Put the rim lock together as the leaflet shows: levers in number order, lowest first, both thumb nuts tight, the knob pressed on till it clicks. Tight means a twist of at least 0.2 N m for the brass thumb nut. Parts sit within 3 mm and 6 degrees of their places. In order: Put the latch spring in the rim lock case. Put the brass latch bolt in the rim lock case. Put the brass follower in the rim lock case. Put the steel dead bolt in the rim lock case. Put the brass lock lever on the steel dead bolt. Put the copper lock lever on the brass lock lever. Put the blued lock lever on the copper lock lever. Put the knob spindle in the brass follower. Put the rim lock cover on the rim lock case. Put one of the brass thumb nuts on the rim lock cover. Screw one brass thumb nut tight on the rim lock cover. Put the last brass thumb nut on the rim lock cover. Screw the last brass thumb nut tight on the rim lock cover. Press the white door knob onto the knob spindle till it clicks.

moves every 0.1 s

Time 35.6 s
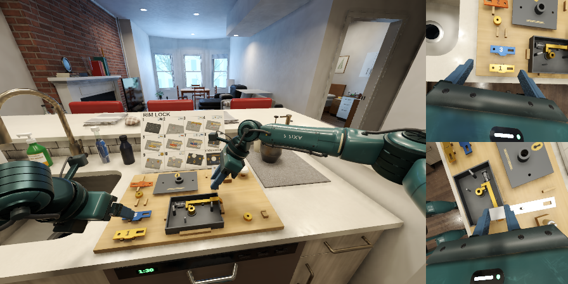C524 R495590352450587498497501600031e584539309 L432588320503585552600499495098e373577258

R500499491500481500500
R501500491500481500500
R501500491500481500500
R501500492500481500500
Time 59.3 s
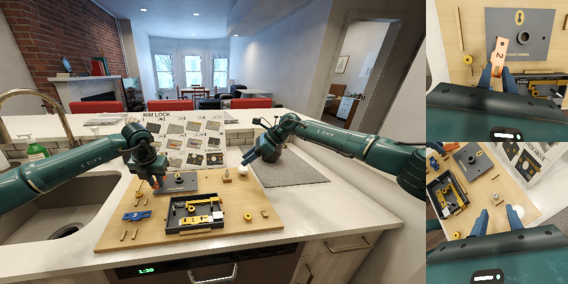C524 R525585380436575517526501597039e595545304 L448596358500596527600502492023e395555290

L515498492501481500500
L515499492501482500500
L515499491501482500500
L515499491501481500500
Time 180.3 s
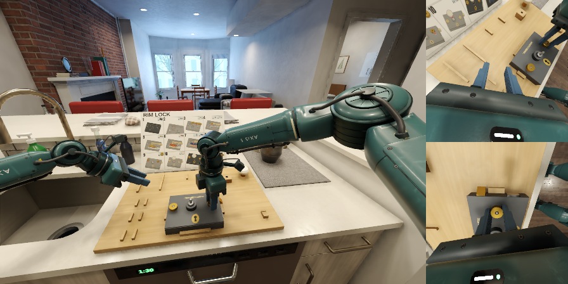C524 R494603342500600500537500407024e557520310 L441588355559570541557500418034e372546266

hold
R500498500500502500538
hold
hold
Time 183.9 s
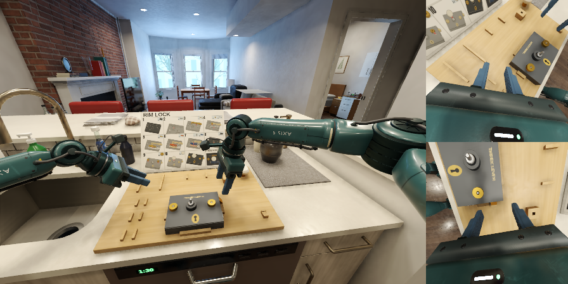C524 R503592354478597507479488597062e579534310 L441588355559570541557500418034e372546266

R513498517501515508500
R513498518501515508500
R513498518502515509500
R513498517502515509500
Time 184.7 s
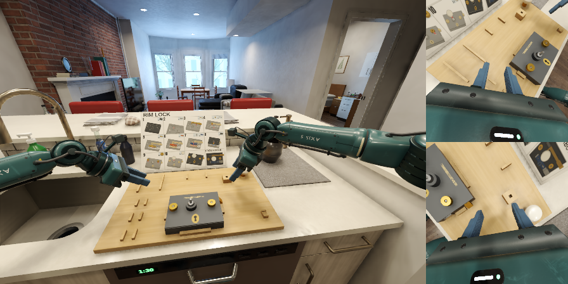C524 R515590369460588525528486595062e592539305 L441588355559570541557500418034e372546266

R514498517502515509500
R514498518502515509500
R514498518502515509500
R514498518502515509500
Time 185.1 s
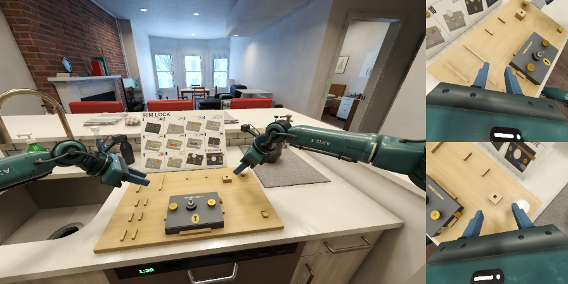C524 R520589376456583535548489587062e597541302 L441588355559570541557500418034e372546266

R515498518501516509500e507501495
R515498518501515509500e506498495
R514499517502515508500e505500496
R514503516502514508500 Le500499500
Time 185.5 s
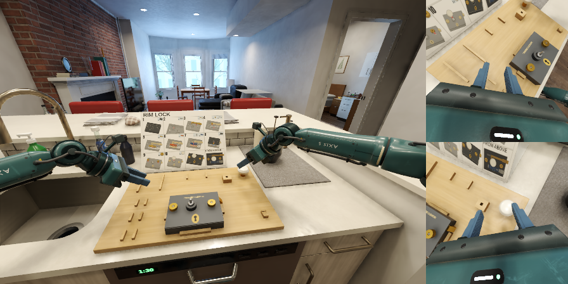C524 R527589385455575549570496571062e600541300 L441588355559570541557500418034e372546266

R511508513501511507500
R508513509501508504500
R504513505501504502500
R501511502500502501500
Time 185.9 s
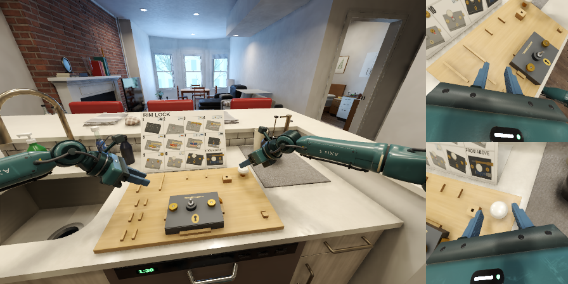C524 R531593389456571555579500562062e601544299 L441588355559570541557500418034e373546266

R501507501
R500504500
hold
hold
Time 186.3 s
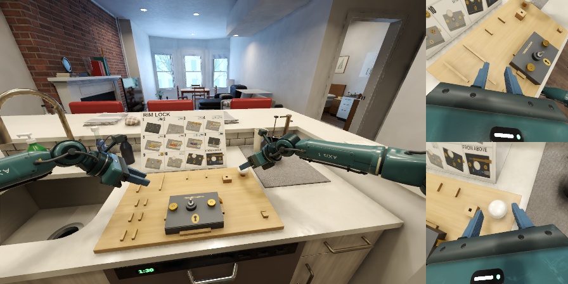C524 R531596389457571555579501561062e600545300 L441588355559570541557500418034e372546266

R500500500
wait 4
R500501500
hold
hold
hold
R497506503500499500503
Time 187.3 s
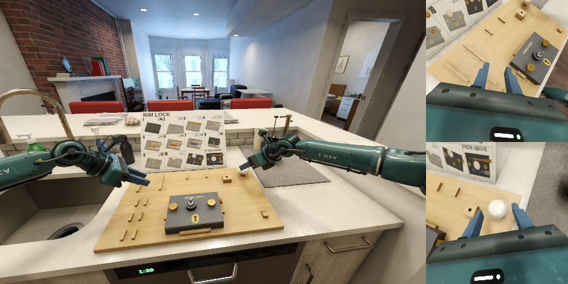C524 R531596389457571555579501561062e600545300 L441588355559570541557500418034e372546266

R494512505
R494516506
R495515505501500500500
R497513504
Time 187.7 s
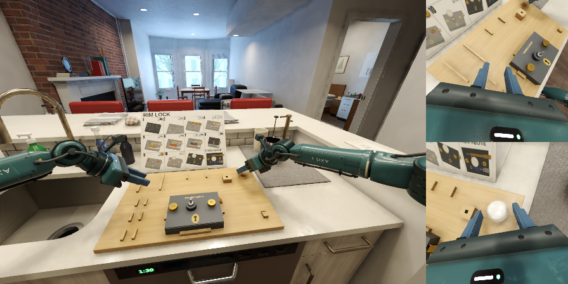C524 R528602391456571555579501562065e598548302 L441588355559570541557500418034e373546266

R498510502
R499505501
hold
hold
R500500500500500500460
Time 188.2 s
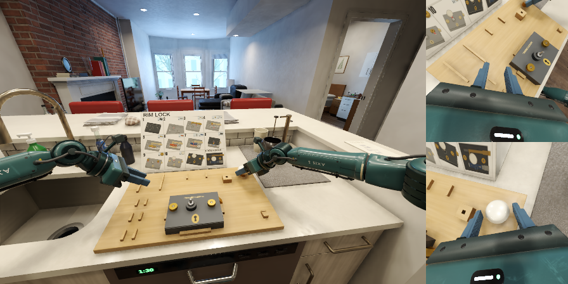C524 R528604392456571556579500562065e597549303 L441588355559570541557500418034e372546266

R500500500500500500460
R500500500500500500460
R500500500500500500460
R500500500500500500490
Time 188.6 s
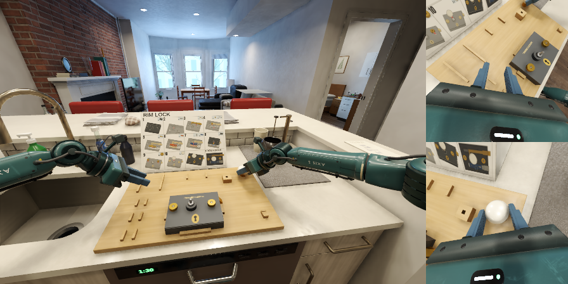C524 R528604392456571556579500562050e597549303 L441588355559570541557500418034e372546266

R500500500500500500490
R500498500500500500490
R500488499
R497476497
R487472488
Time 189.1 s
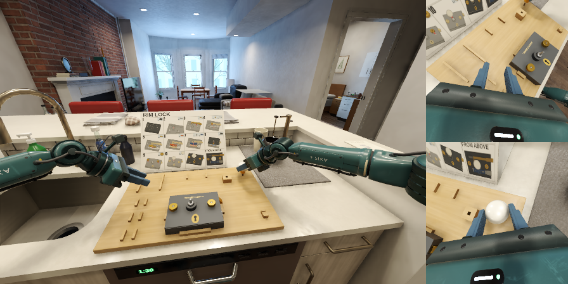C524 R527598391456571556579500562050e597547302 L441588355559570541557500418034e372546266

R478474478
R469479469
R464484464
R462487462e494486502
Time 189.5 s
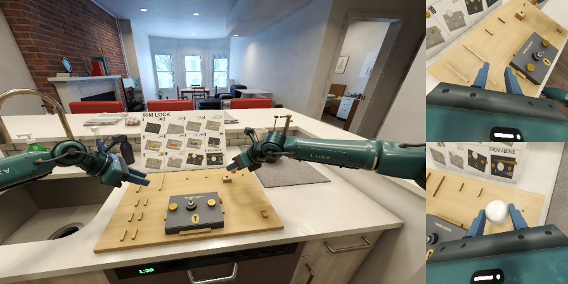C524 R513590377456571556579500562050e597540301 L441588355559570541557500418034e372546266

R462487462e491487504
R462487462e488489506
R461487462e484489508
R462487462e480488509
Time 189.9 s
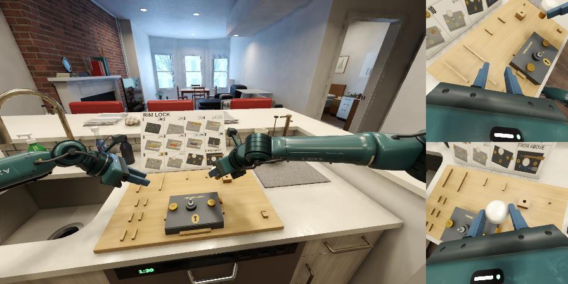C524 R499585362456571555579500562050e592535304 L441588355559570541557500418034e372546266

R462487462e476488510
R462488462e474488510
R464490464500501501500e471489510
R472500472e475495509
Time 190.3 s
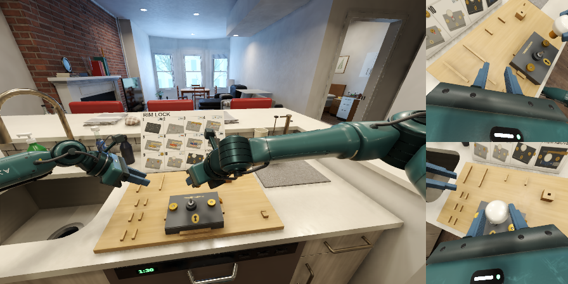C524 R481580344457571556579501561050e581530308 L441588355559570540557500418034e373546266

R482511481
R491514491500499500500
R497512497
R500508500
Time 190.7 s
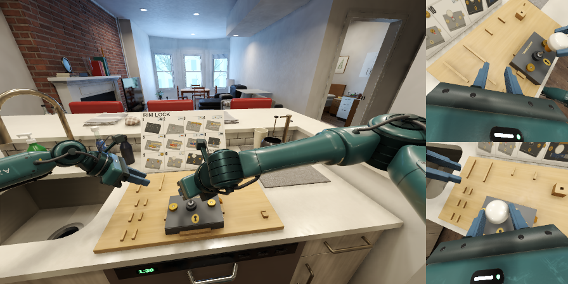C524 R477585340456571555579501561050e576532311 L441588355559570541557500418034e373546266

R501505500
hold
R500500500
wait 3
R500502499
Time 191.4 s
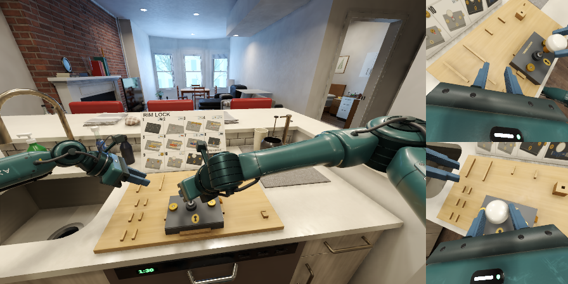C524 R478586340456571555579501562050e576533311 L441588355559570541557500418034e372546266

R499505498
R499507498
R500507500
R500507500
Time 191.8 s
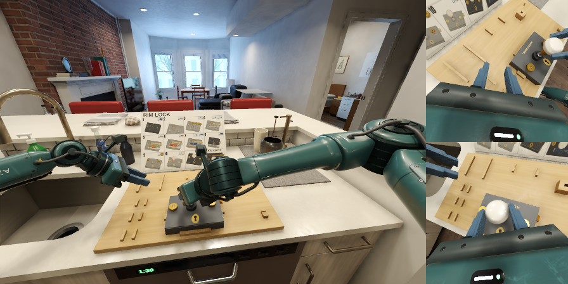C524 R477589340456571555579500562050e575534312 L441588355559570541557500418034e373546266

R500507500
R500507500
R500506500
hold
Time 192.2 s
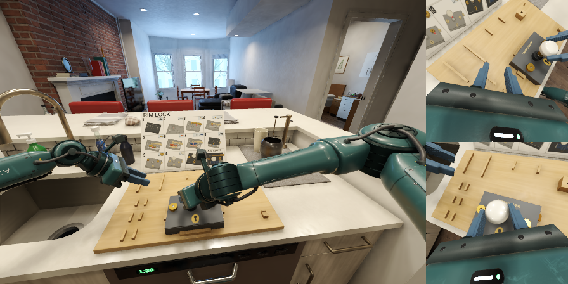C524 R477592340456571555579501562050e575537312 L441588355559570541557500418034e372546266

R501501500
hold
hold
R500506500
R500510500
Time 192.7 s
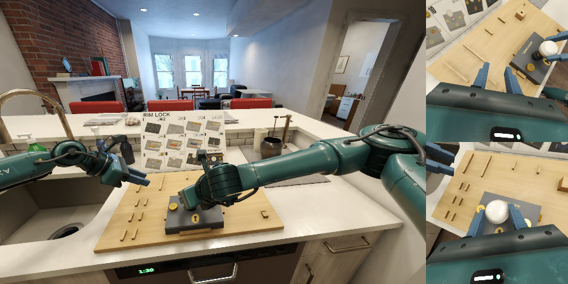C524 R477592340456570556579501562050e575537312 L441588355559570541557500418034e372546266

R500515500e497505502
R501518500e498506502
R501518499e497507502
Re497505501
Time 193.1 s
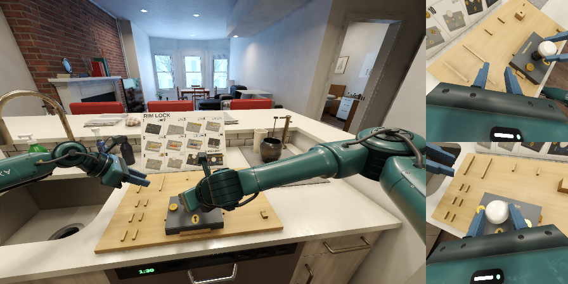C524 R477593341455568558579500562050e575538313 L441589355559570541557500418034e372546267

hold
hold
R501513500
R501508499
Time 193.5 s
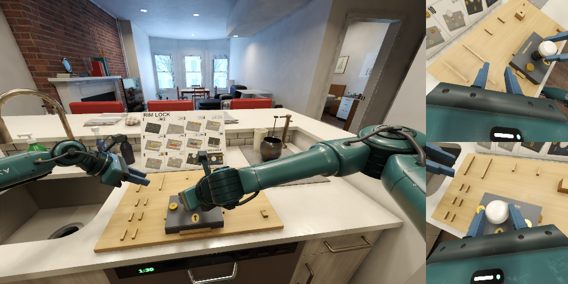C524 R477592340455568558579500562050e575537313 L441588355559570541557500418034e372546267

R501502499
R500498499
R500497499
hold
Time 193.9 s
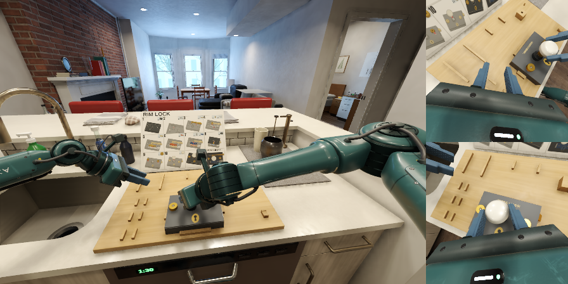C524 R477592340456571555579500561050e575536312 L441588355559570540557500418034e373546266

R500497499
hold
hold
R500501499
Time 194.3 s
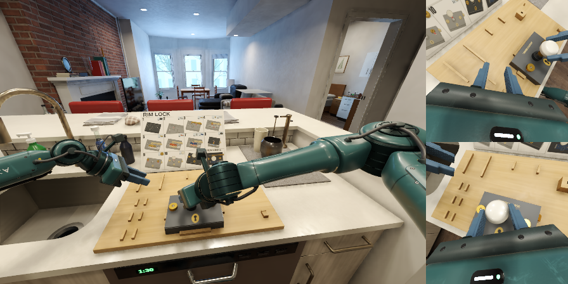C524 R477591340456571556579500561050e575535312 L441588355559570541557500418034e373546266

R500503500
R500503500
hold
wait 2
R500501500500500500513
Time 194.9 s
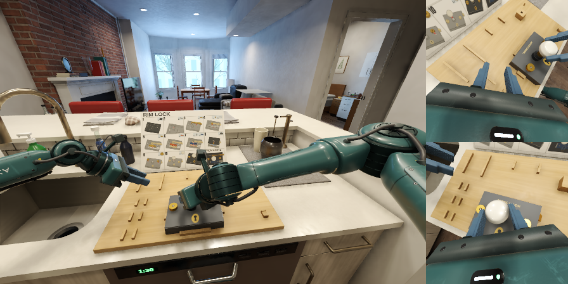C524 R477592340456571556579500562050e575536312 L441588355559570541557500418034e372546266

hold
hold
hold
R500499500
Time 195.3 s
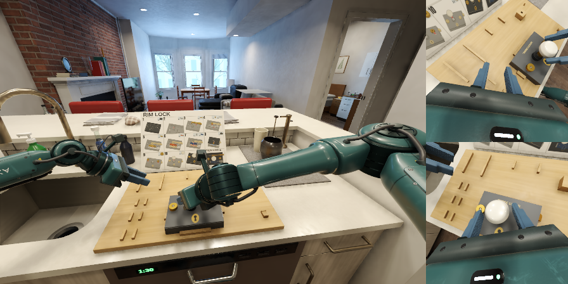C524 R477592340456571556579500562063e575536312 L441588355559570541557500418034e372546266

R500489499
R501478499
R507471497e508481493
R514469493e516479489
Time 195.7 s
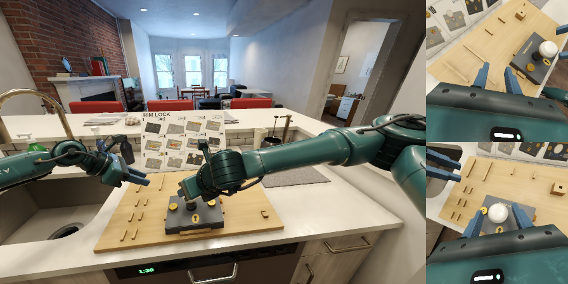C524 R479583339456571556579500561063e577532310 L441588355559570541557500418034e373546266

R526470487e527484484
R536473483e538488478
R539475482e540490474
R537477482
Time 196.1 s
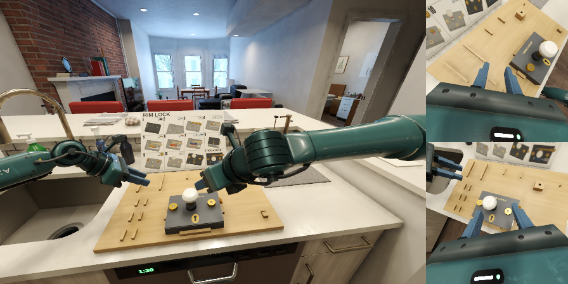C524 R494571332456570556579500561063e591526301 L441588355559570540557500418034e372546266

R529482486
R520488491
R510494495
hold
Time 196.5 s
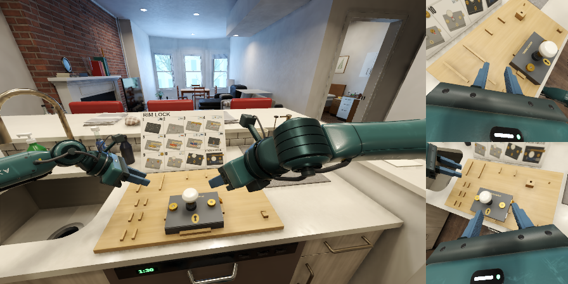C524 R502566328456571556579500562063e601525294 L441588355559570541557500418034e372546266

hold
hold
hold
hold
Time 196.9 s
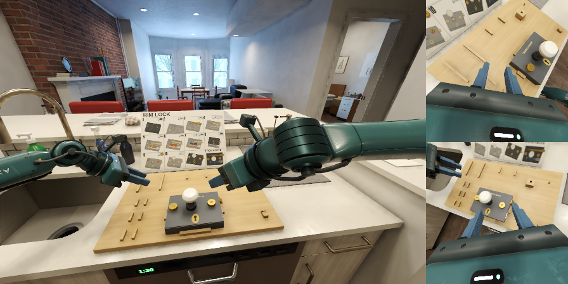C524 R502566328456571556579500562063e601525294 L441588355559570541557500418034e372546266

hold
hold
hold
hold
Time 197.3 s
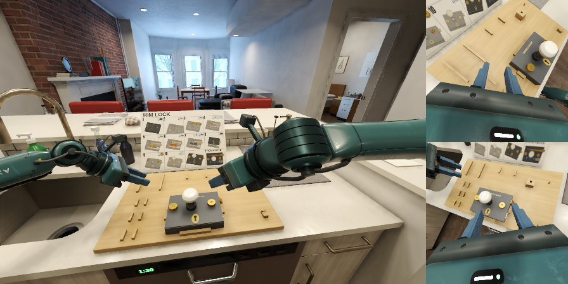C524 R502566328456571556579500561063e601525294 L441588355559570541557500418034e372546266

done
